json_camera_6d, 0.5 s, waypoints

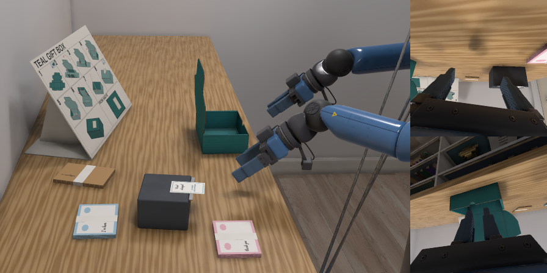R 193 -78 1589, -75 54 38, -13 44 -89, 21. L 86 74 1342, -79 55 29, -14 30 -95, 94. Base. Camera 1492, 4 -91 -41
{"right": {"position": [0.193, -0.078, 1.589], "rotation": [0.647, 0.717, 0.260, -0.132, 0.441, -0.888], "gripper": 0.021}, "left": {"position": [0.086, 0.074, 1.342], "rotation": [0.603, 0.783, 0.156, -0.140, 0.296, -0.945], "gripper": 0.094}, "base": [0.000, 0.000, 0.000]}

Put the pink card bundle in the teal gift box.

{"right": {"position": [0.193, -0.078, 1.589], "rotation": [0.647, 0.717, 0.259, -0.132, 0.440, -0.888], "gripper": 0.021}, "left": {"position": [0.080, 0.084, 1.322], "rotation": [0.626, 0.752, -0.208, -0.456, 0.136, -0.880], "gripper": 0.094}, "base": [0.000, 0.000, 0.000]}
